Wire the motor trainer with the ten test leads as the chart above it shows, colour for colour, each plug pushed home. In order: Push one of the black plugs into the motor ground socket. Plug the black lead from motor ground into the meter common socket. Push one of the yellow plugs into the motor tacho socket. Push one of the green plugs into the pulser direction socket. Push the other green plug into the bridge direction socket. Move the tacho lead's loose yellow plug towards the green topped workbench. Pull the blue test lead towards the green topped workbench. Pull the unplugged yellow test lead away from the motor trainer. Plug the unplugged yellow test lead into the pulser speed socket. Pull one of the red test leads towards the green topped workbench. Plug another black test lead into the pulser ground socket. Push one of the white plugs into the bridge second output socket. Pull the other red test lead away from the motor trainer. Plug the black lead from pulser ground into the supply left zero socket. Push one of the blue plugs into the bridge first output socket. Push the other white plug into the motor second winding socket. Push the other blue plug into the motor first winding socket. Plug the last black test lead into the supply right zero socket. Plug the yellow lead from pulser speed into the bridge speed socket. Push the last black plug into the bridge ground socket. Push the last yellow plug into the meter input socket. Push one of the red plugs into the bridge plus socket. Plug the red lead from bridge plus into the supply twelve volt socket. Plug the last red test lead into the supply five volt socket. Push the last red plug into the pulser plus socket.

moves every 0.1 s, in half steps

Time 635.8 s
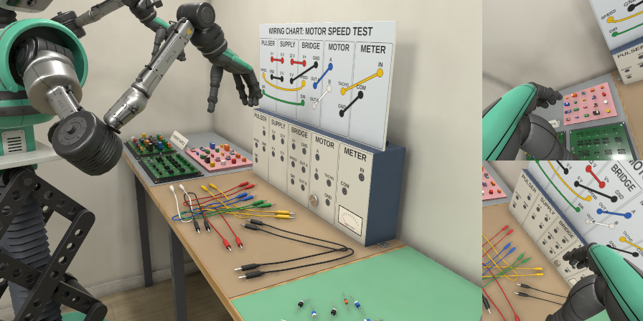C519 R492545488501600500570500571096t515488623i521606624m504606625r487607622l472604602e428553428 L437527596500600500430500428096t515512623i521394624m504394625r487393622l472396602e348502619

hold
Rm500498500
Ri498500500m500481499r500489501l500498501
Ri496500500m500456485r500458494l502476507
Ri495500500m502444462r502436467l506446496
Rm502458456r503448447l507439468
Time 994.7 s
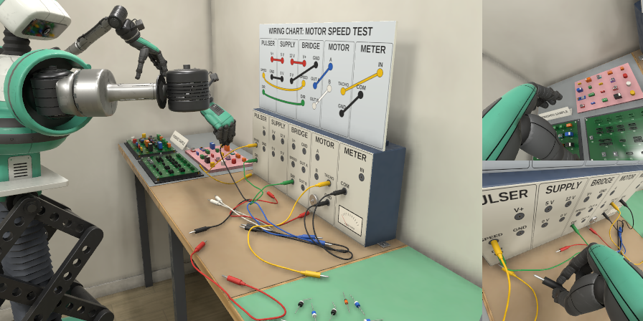C519 R486590565501595532583517447000t515536624i516557625m507545563r490543556l478542551e469536480 L417542621500600500430500428096t515512623i521394624m504394625r487393622l472396602e328532628

R520518514503536511500
R518518513504534509500
R512510507503522507500
R505502503t503510497i502490496
R500500500500502500500
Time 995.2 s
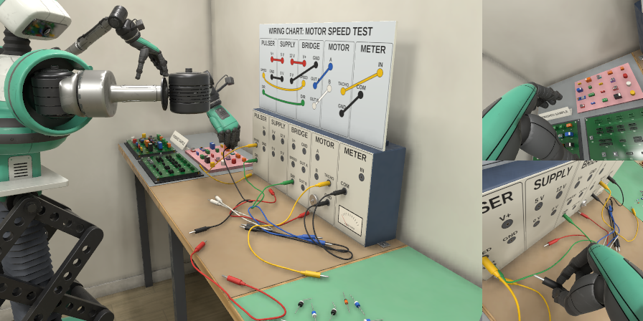C519 R490594568502594534568524430000t515536624i516557625m507545563r490543556l478542551e468539486 L417542621500600500430500428096t515512623i521394624m504394625r487393622l472396602e328532628

R498500499
hold
hold
R511508504502514504500e498498511
R523518509505528508500e497502521
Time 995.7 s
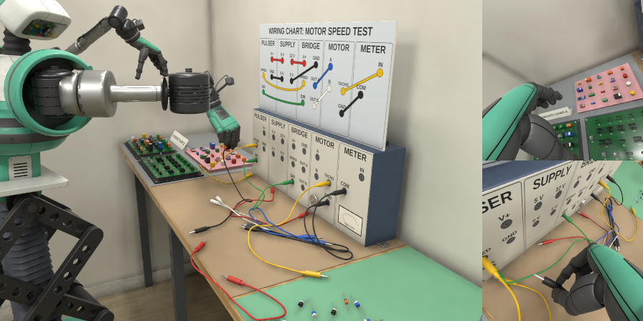C519 R490594568502594534567523430000t516536624i517557625m507545563r490543556l478542551e468539487 L417542621500600500430500428096t515512623i521394624m504394625r487393622l472396602e328532628

R530524513508536510500
R530524513508536510500
R531522511508536510500
R526520511507534509500
R518512506505522503500
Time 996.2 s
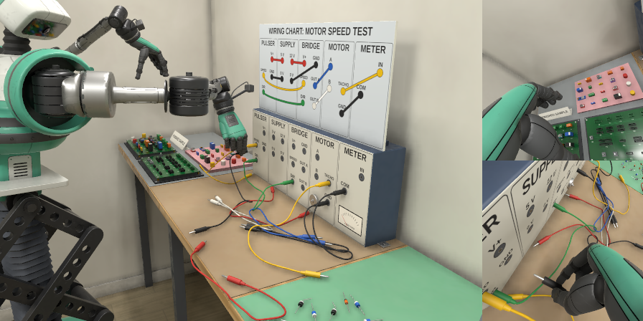C519 R498600571506592539538534414000t516536624i517557625m507545563r490543556l478542551e467542494 L417542621500600500430500428096t515512623i521394624m504394625r487393622l472396602e328532628

R503504502502510501500
hold
R498498499
hold
R510500503501498498500t501510497i501491497
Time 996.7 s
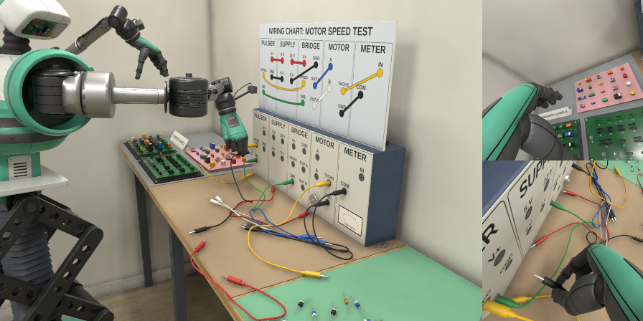C519 R499601572507592539534535413000t516536624i517557625m507545563r490543556l478542551e466542495 L417542621500600500430500428096t515512623i521394624m504394625r487393622l472396602e328532628

R523500512501496498500
R535498516
R536498517
R533498515501498498500t502508498i501492498
R525498513
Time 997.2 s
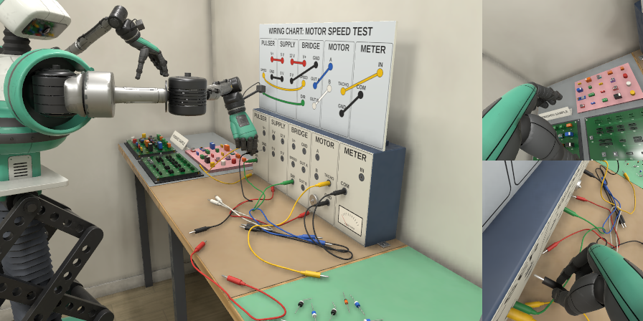C519 R506601575507592540536535413000t516536624i516557625m507545563r490543556l478542551e465543500 L417542621500600500430500428096t515512623i521394624m504394625r487393622l472396602e328532628

R516498508
hold
hold
hold
R503500502
